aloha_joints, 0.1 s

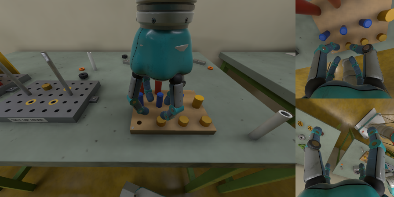R joints 95 104 -57 110 120 -115 -54, 313 -440 1196, 0 -1 -100, 0 100 -1, 126, tips 0 -73 123, 72 0 123, 0 72 123, -72 0 123. L joints 77 30 -75 123 -101 91 63, 295 51 893, 0 0 -100, 72 -69 0, 37, tips 0 25 123, 25 0 123, 0 -25 123, -25 0 123. Torso joints 431. Base. Camera 157 26 1031, 71 23 -66, 31 -95 0
[1.341, 0.522, -1.301, 2.141, -1.769, 1.593, 1.096, 0.29, 0.000, 0.025, 0.123, 0.025, 0.000, 0.123, 0.000, -0.025, 0.123, -0.025, 0.000, 0.123, 1.656, 1.815, -1.000, 1.914, 2.098, -2.007, -0.948, 1.00, 0.000, -0.073, 0.123, 0.072, 0.000, 0.123, 0.000, 0.072, 0.123, -0.072, 0.000, 0.123, 0.431, 0.000, 0.000, 0.000]

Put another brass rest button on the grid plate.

[1.302, 0.469, -1.354, 2.095, -1.845, 1.559, 1.113, 0.29, 0.000, 0.024, 0.123, 0.025, 0.000, 0.123, 0.000, -0.026, 0.123, -0.026, 0.000, 0.123, 1.657, 1.814, -1.000, 1.915, 2.099, -2.007, -0.946, 1.00, 0.000, -0.073, 0.123, 0.072, 0.000, 0.123, 0.000, 0.072, 0.123, -0.072, 0.000, 0.123, 0.430, 0.000, 0.000, 0.000]
